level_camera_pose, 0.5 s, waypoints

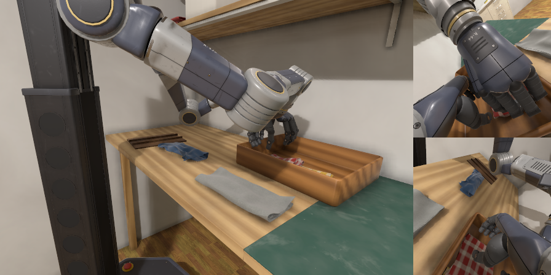R 190 225 729, 5 100 -6, -61 8 79, 43, tips 15 18 124, 22 76 125, 4 76 125, -13 77 122, -27 78 109. L 268 224 781, 5 100 -7, -61 9 79, 43, tips 15 -18 125, 21 -76 125, 4 -76 126, -13 -77 122, -28 -78 109. Base. Camera 1070, 0 27 96, 100 -1 0
R548556432505600494439508579043t500500500i500500500m500500500r500500500l500500500 L567556445505600493439509579043t500500500i500500500m500500500r500500500l500500500 B500500500

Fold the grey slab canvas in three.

R548546432504600495439507579044 L567546445504600494439507579044l500499500
